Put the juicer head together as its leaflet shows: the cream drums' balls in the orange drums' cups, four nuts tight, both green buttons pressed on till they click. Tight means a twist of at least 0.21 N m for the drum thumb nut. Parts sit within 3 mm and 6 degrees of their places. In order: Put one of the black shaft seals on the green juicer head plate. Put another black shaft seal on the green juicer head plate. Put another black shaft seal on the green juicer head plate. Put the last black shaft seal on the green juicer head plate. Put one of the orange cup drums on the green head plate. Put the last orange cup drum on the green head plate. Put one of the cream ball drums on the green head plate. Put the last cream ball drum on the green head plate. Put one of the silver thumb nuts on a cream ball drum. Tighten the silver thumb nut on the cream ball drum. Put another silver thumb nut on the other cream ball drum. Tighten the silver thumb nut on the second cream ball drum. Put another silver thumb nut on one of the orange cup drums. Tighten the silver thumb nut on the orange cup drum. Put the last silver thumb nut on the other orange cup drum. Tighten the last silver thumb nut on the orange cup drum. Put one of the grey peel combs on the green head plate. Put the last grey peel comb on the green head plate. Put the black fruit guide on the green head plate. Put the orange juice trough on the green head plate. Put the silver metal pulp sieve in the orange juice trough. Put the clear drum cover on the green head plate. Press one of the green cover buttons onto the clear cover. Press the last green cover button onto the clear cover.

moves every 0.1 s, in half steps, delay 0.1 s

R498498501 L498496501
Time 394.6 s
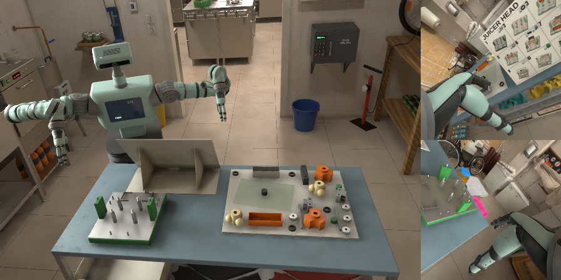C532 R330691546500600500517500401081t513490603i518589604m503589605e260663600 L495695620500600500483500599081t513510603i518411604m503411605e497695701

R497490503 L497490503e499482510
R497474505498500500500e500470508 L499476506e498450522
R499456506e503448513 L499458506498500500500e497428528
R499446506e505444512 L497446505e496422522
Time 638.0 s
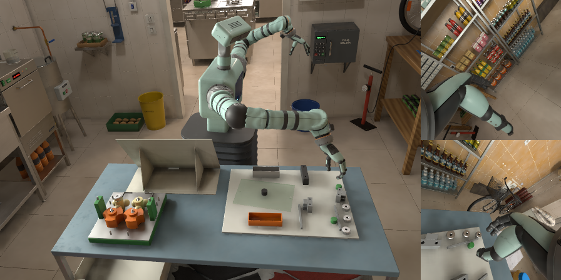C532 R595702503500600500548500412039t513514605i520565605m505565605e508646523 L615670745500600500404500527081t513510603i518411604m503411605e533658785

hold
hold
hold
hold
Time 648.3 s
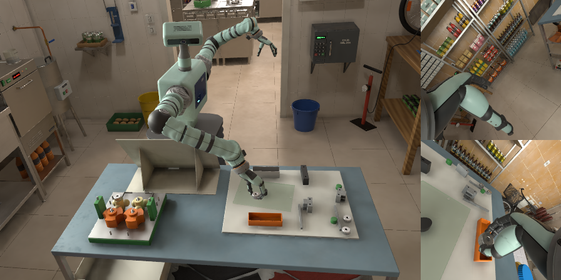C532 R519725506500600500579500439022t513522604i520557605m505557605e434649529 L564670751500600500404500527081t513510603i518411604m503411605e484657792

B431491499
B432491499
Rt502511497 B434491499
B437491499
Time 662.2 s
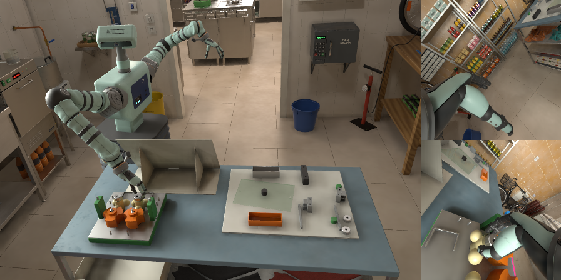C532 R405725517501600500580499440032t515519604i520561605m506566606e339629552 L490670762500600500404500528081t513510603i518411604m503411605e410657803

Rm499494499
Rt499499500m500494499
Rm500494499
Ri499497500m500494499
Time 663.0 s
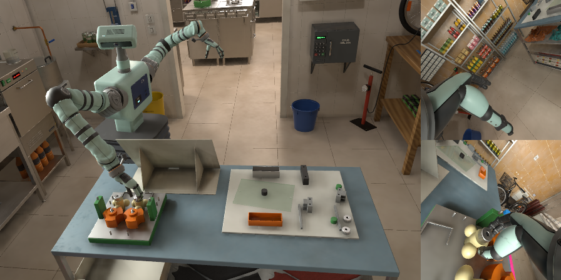C532 R401725513501600500580499440032t513518604i521566606m505559605e339628553 L490670762500600500404500528081t513510603i518411604m503411605e410657803

R529498476i499492499m500502501
R532498502i500499500m500504501
R525496523i500502500
R526496531
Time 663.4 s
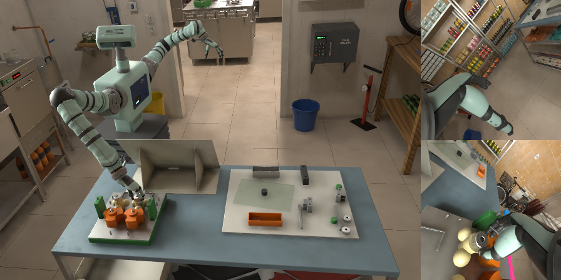C532 R405726511500600500579500439031t509516604i520559605m505559605e345628551 L489669761500600500404500528081t513510603i518411604m503411605e410657803

R522496533t506504500
R498496538t507508500
R472498531t504507500
R468498500t500502500
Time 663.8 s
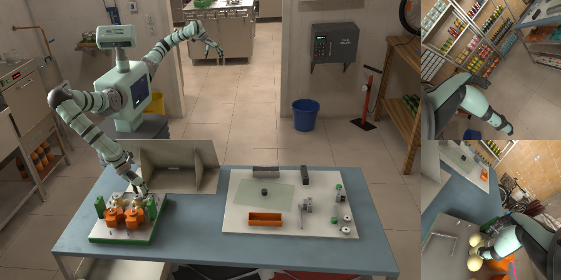C532 R407725518500600499580499439030t513518604i520560605m505561605e342629551 L489670762500600500404500528081t513510603i518411604m503411605e410657803

R471498472t499499500
R464498464
R468498464m499494499
R500498464m499496499
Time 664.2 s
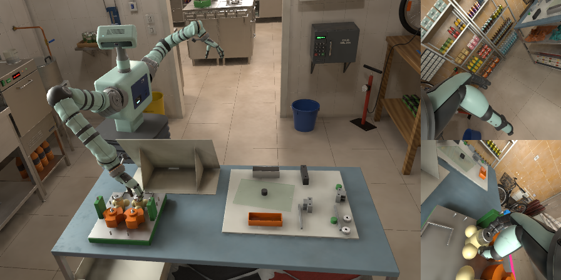C532 R401725513501600500580499440034t513518604i521566606m506562605e341627553 L490670762500600500404500528081t513510603i518411604m503411605e410657803

R531498476i499494500m500499500
R534498504i500499500
R525496525m500501500
R526496531t502501500m500501500
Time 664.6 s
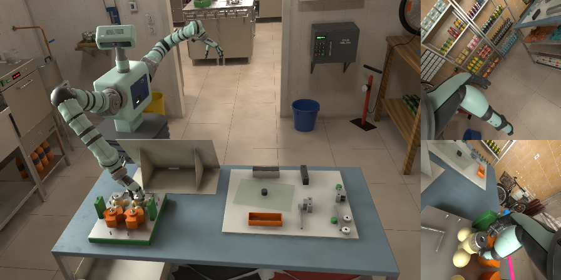C532 R406726511500600500579500439032t509515604i520560605m505560605e346627551 L489669761500600500404500528081t513510603i518411604m503411605e410657803

R522496533t506504500
R498496538t507508500
R472496531
R468496500t500502500
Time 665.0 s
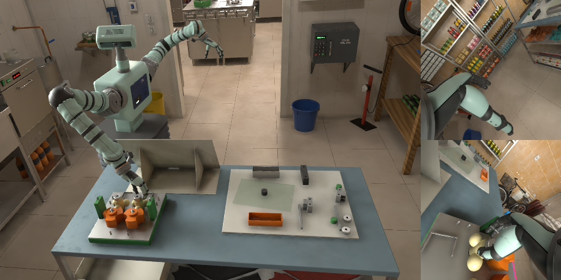C532 R407725518500600499580499439031t514518605i520561605m505561605e343628552 L489670762500600500404500528081t513510603i518411604m503411605e410657803

R471498472t499500500
R464500464m499495499
R470500466t499499500m499493499
R500498464
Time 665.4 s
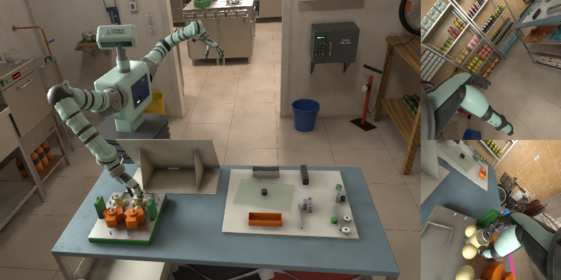C532 R401725513501600500580499440033t513518605i521567606m505562605e341627553 L490670762500600500404500528081t513510603i518411604m503411605e410657803

R530498474i499494499m500499500
R532498504i500498500m500501500
R527496527
R528494532
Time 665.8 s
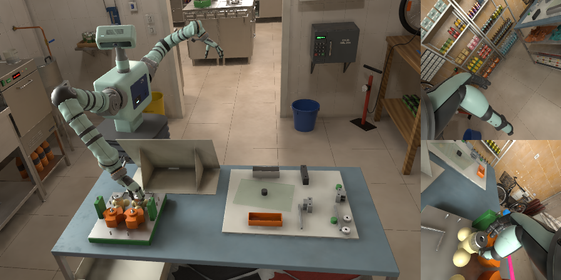C532 R405726511500600500579500439032t509516604i520560605m505560605e347627551 L489669761500600500404500528081t513510603i518411604m503411605e410657803

R522496531t506504500
R496496538t507508500
R472498533t505508499
R470498500t501502500
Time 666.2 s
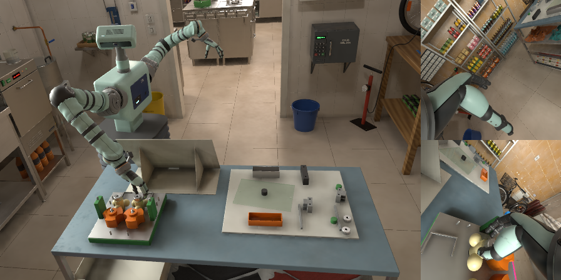C532 R407725518500600499580499439031t513517605i520560605m505561605e344627552 L489670762500600500404500528081t513510603i518411604m503411605e410657803

R469498472t499500500e490502501
R464498464e492502502
R470498464t499499500m499494499
R500498464
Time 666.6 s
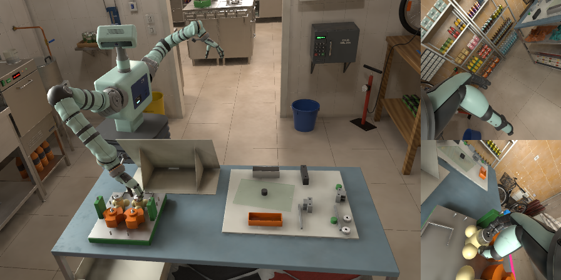C532 R401725513501600500580499440033t513519604i521566606m505562605e341627553 L490670762500600500404500528081t513510603i518411604m503411605e410657803

R529498476i499494499m500499500
R532498504i499499499
R527496525
R528496532i500501500m500501500e492508498
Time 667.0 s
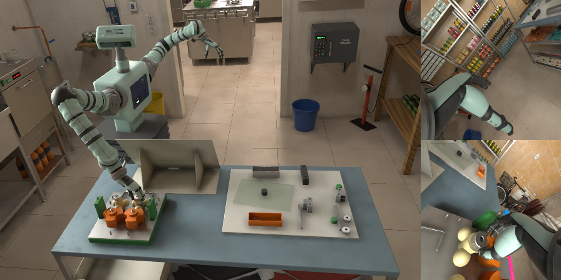C532 R405726511500600500580500439032t509516604i520560605m505560605e346627551 L489669761500600500404500528081t513510603i518411604m503411605e410657803

R522496533t506504500e490508497
R496496538t507508500
R472496531
R470498500t500502500
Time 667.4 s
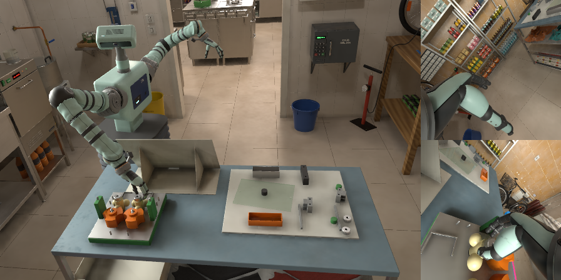C532 R407725518500600499580499439031t513517605i520561605m505561605e344628552 L489670762500600500404500528081t513510603i518411604m503411605e410657803

R471498472t499500500
R464498464m500495499
R470498466m500493499
R500498466i499495500
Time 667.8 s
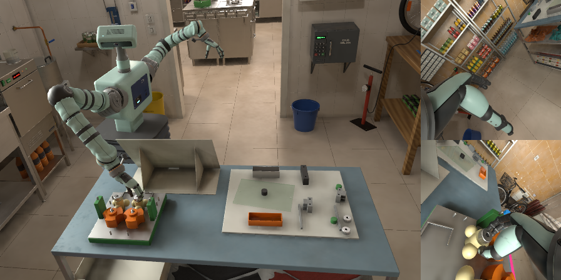C532 R401725513501600500580499440033t513518605i521566606m505562605e342627553 L490670762500600500404500528081t513510603i518411604m503411605e410657803

R530498474i499494500m500499500
R532498502i500498500m500501500
R527496525
R528496532t502500500i500501500e492508498
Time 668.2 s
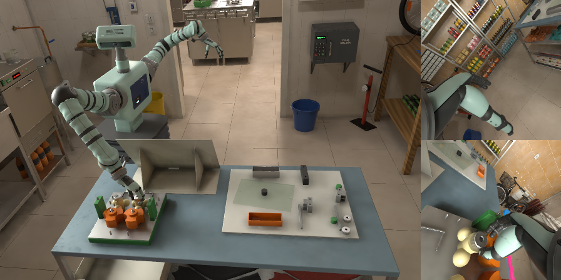C532 R405726510500600500579500439031t509516604i520560605m506560605e347627551 L489669761500600500404500528081t513510603i518411604m503411605e410657803

R522496533t506503500
R496496538t508508500
R472498533t505508499
R470498500t501502500
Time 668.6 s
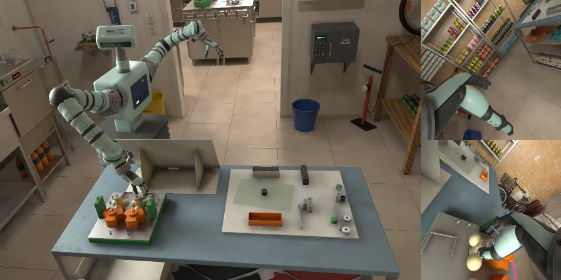C532 R407725518500600499580499439031t513517605i520561605m506561605e344628552 L489670762500600500404500528081t513510603i518411604m503411605e410657803

R471498472t499500500
R464498464
R468498466t499499500m499494499
R500498466i499495499
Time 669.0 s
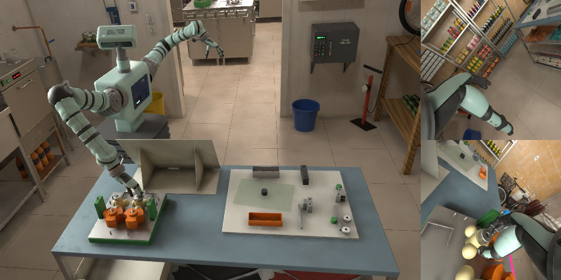C532 R401725513501600500580499440033t513518604i521566606m506562605e342627553 L490670762500600500404500528081t513510603i518411604m503411605e410657803

R531498476i499494499m500499500
R534498504i500498500m500501500e517506491
R525496525
R526496531
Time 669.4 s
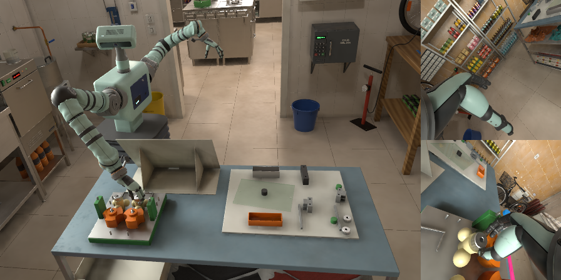C532 R406726511500600500579500439032t509515604i520560605m506560605e346627551 L489669761500600500404500528081t513510603i518411604m503411605e410657803

R523496525t506504500
R495498510t507508500
R472498496t505509500
R476498495t502506500
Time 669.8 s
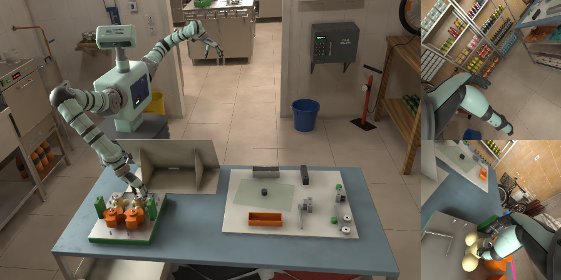C532 R407726515500600500580500439033t513515605i520560605m506561605e345628551 L489670762500600500404500528081t513510603i518411604m503411605e410657803

Rt501504500
Rt499501500
Rt498500500i500496500m500497500
Rt498499500i500495500m500496500
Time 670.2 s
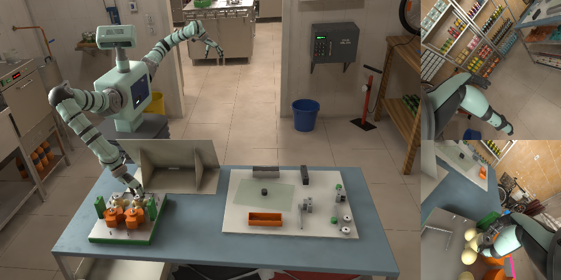C532 R404726514500600500580499439028t515520605i520560605m506561605e343628552 L489670762500600500404500528081t513510603i518411604m503411605e410657803

Rt498499500i500494500m500496500
Ri500499500m500495500
R498498502500508500500
R498498502500528500500t500503499i499497499m500499500
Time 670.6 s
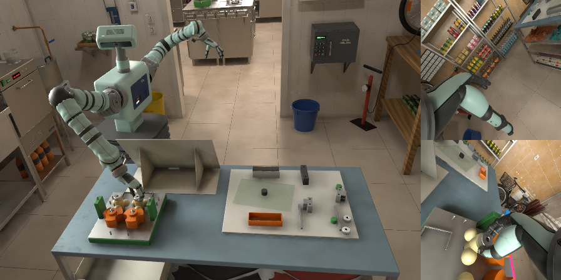C532 R405726514500600500579500439026t513519605i520557606m506557605e343628552 L489670762500600500404500528081t513510603i518411604m503411605e410657803

R498498502500546500500t501515497i499491498m500495498
R498498502500554500500t502525492i498486496m499490495
R498496502500554500500t503528490i498484495m499487494
R498496500500554500500t505529488i497483494m499486493
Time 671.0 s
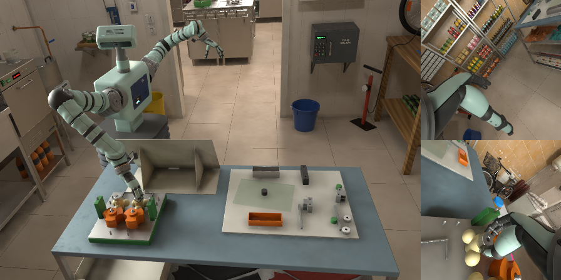C532 R405726514500600500554500416021t511522604i521556605m505556605e342629551 L489670762500600500404500528081t513510603i518411604m503411605e410657803

R498496500500556500500
R496496500500556500500t507530488
R496496500500548500500m499486494
R496496500500526500500
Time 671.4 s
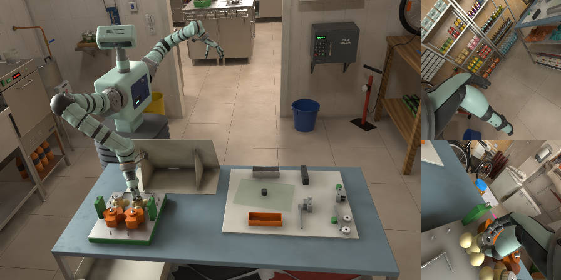C532 R405726514501600500515500401020t510522604i521555605m505556605e344633548 L490670762500600500404500528081t513510603i518411604m503411605e410657803

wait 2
Rt506520494i498489497m500491497
Rt501505499i499497499m500498499
Rt500499500i500501500m500501500
Rt500499500i500501500m500501500
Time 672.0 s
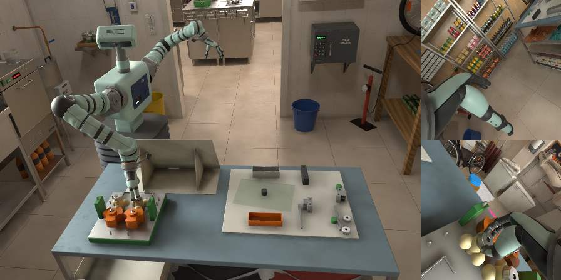C532 R405726514501600500508500400021t509522604i521555605m505556605e345635547 L489670762500600500404500528081t513510603i518411604m503411605e410657803

Rt500498500i500502500m500502500
Rt500498500i499502500m500503500
R498498502t501493500i499507500m500507500
Rt502495500m500505500
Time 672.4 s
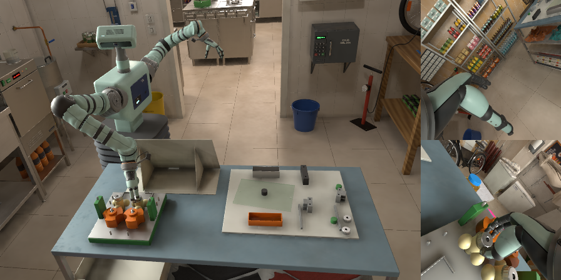C532 R404726514501600500508500400027t509519604i521558606m505559605e345635547 L489670762500600500404500528081t513510603i518411604m503411605e410657803

Rt503497500m501503500
Ri499501500
R500496500500492500500
R500496500500464500500t501500500
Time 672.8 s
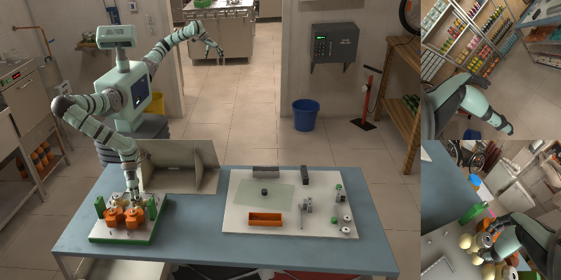C532 R404726514501600500508500400036t511515604i521564606m505563605e345635547 L489670762500600500404500528081t513510603i518411604m503411605e410657803

R498498500500438500500
R496496500500428500500
R496496500500436500500
R498496500500464500500
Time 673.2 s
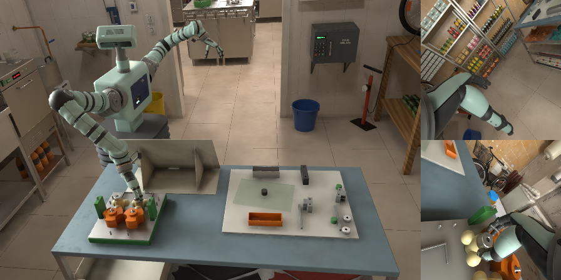C532 R405726514500600500551500414036t512515604i520563606m506563605e343630550 L489670762500600500404500528081t513510603i518411604m503411605e410657803

R498498500500488498500
hold
Rt500504500i500495500m500497500
Rt500505500i500494500m500496500
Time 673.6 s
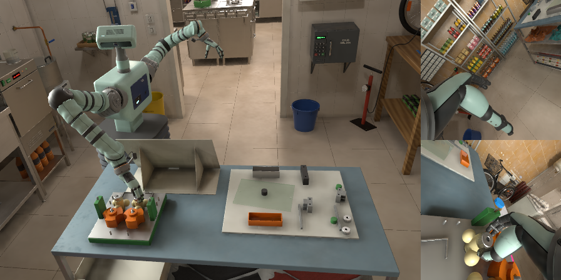C532 R405726514501600500560500420036t512515604i520563606m506563605e343629551 L489670762500600500404500528081t513510603i518411604m503411605e410657803

R498496502i500494499m500496500
Rt500504500i500494499m500496500
Rt500504500i500499500m500496500
Rt500504500m500496500
R498496500500506500500t500501500i500499500m499500500
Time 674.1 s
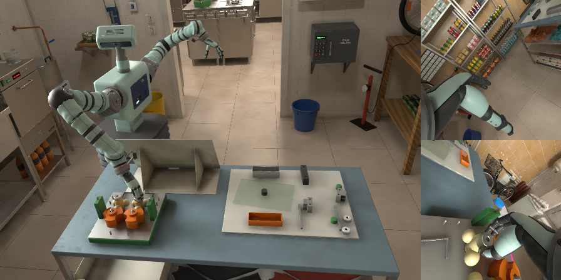C532 R405726514501600500560500420025t512520604i520558605m505558605e343629551 L489670762500600500404500528081t513510603i518411604m503411605e410657803

R498498500500524500500t501513497i499492498m500495498
R500498502500542500500t502522493i498488496m500491496
R500496502500548500500t503522492i498488496m500490496
R500496500500548500500t505523492i498487496m499489496
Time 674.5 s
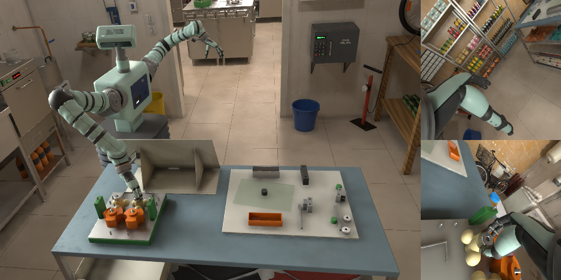C532 R404726514501600500545500411022t511522604i520557605m505556605e343630550 L489670762500600500404500528081t513510603i518411604m503411605e410657803

R498496500500550500500t507521493i498489497m499490497
R498496500500544500500t509524491i498488496m499489496
R498496500500524500500t510527489i498486496m500488495
Rt510529488i498485495m499487494
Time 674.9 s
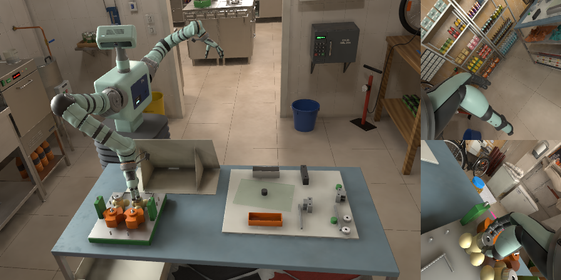C532 R405726514501600500511500401020t508523604i520556605m505556605e345634548 L489670762500600500404500528081t513510603i518411604m503411605e410657803

Rt511529488
Rm499487494
Rt508520494i497490497m500492497
Rt502505499i499498500m501499500
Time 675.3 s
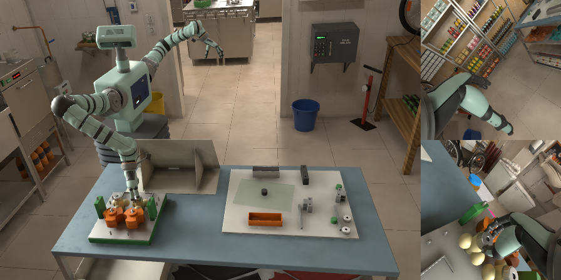C532 R404726514501600500509500400019t508523604i522555605m504555604e345635547 L489670762500600500404500528081t513510603i518411604m503411605e410657803

Rt500499500i500501500m501501500
Rt500499500i500501500m501502500
Rt500499500i500502500m500502500
Rt500498500i500502500m500503500
Rt502493500i500506500m500507500
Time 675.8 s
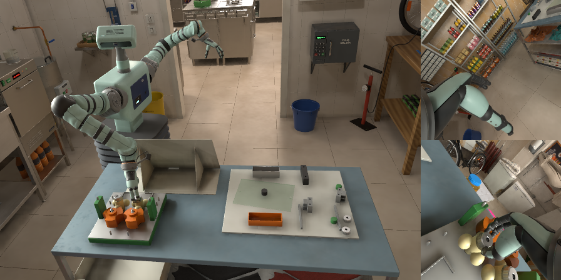C532 R404726514501600500508500400024t507521604i522557605m505557605e345635547 L489670762500600500404500528081t513510603i518411604m503411605e410657803

Rt505493500i499505500m500505500
Rt505496500
hold
R498498502500492500500i499501500
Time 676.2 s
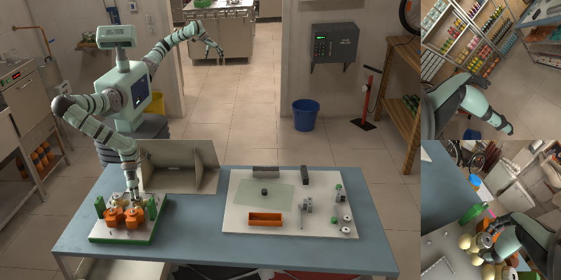C532 R405726514501600500508500400036t511514604i521563605m505563605e345635547 L489670762500600500404500528081t513510603i518411604m503411605e410657803

R498498500500464500500
R498498500500438500500
R498496502500428500500
R498496502500436500500
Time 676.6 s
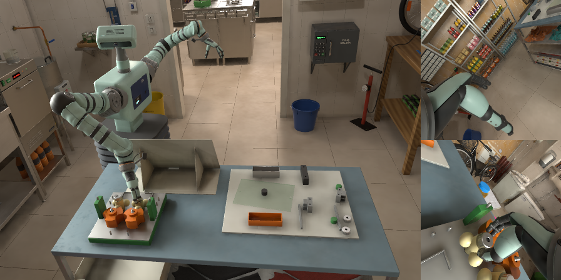C532 R405726514500600500526500404036t512515604i520563605m505563605e344631549 L489670762500600500404500528081t513510603i518411604m503411605e410657803

R498496500500464498500
R498496500500488498500
hold
Rt501504501i500496500m500497501
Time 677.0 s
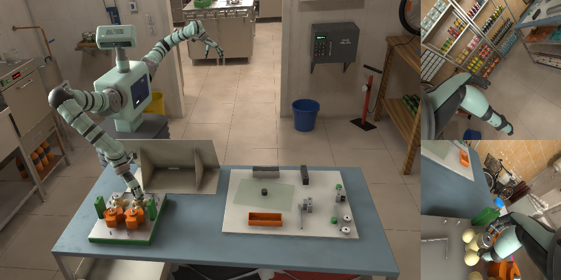C532 R404726514500600500559500420036t512515604i520564605m505563605e343629551 L489670762500600500404500528081t513510603i518411604m503411605e410657803

Rt501505501i500495500m500496501
Ri500495500m500496500
Rt500505500i500495500m500495500
Rt500506500i500495500m500494500
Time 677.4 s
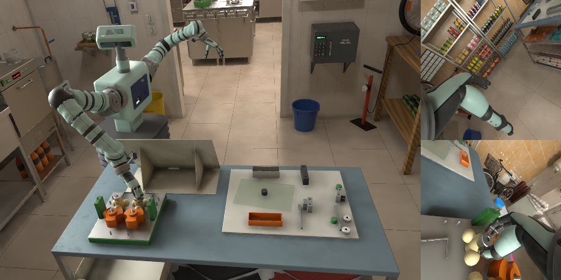C532 R404726514500600500560500420028t513518605i520559605m505560606e343628551 L489670762500600500404500528081t513510603i518411604m503411605e410657803

Rt500506500i500499500
R498498500500506500500t500504499i500498499m500499499
R498498500500524500500t501516495i499492498m500494497
R500498500500542500500t503527489i498486495m500488494
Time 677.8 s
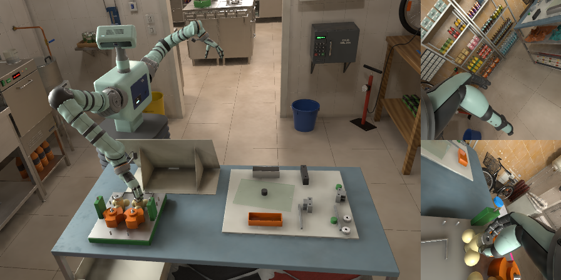C532 R404726514500600500556500417024t513521605i520558605m505557606e343629551 L489670762500600500404500528081t513510603i518411604m503411605e410657803

R500498500500548500500t504532486i498483494m499485493
R498498500500548500500
R498496500500550500500t508531486i497484495m499484493
R498496500500544500500t510530487m500485494
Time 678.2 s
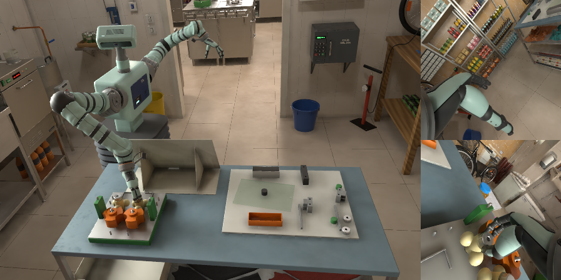C532 R405726514501600500523500403019t507524604i522555605m504556605e344632549 L489670762500600500404500528081t513510603i518411604m503411605e410657803

R498496498500524500500t512530487
hold
R496496500t514531487
hold
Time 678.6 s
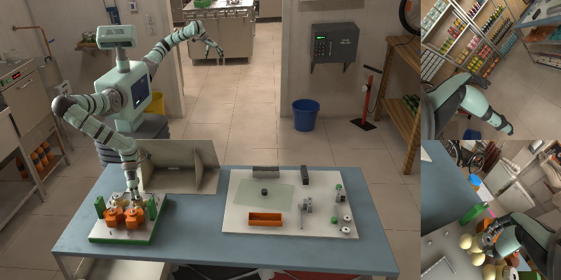C532 R405726514501600500508500400019t506524604i522555605m505555605e345635547 L490670762500600500404500528081t513510603i518411604m503411605e410657803

Rt510521493i497490497m500490496
Rt502505499i499497499m500498499
Rt500499500i500501500m500501500
Rt500499500i500501500m500502500
Rt500499500i500502500m500502500
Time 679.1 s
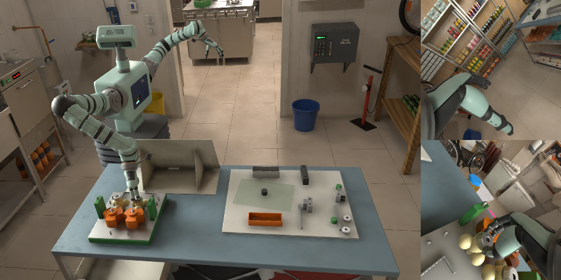C532 R405726514501600500508500400021t506522604i522556605m505556605e345635547 L489670762500600500404500528081t513510603i518411604m503411605e410657803

Rt500498500i500502500m500503500
Rt502493500i500507500m500507500
Rt505493500i499507500m500506500
Rt505495500i499504500m500503500
Rt504499500i499501500
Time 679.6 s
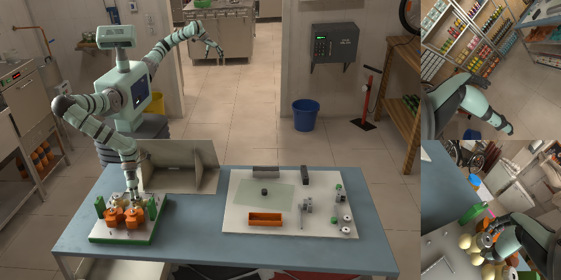C532 R404726514500600500508500400034t508516604i522562605m505563605e345635547 L489670762500600500404500528081t513510603i518411604m503411605e410657803

R498498500500492500500t503500500i499500500
R498498500500464500500
R500496500500438500500e485474517
R498496502500428500500m501500500
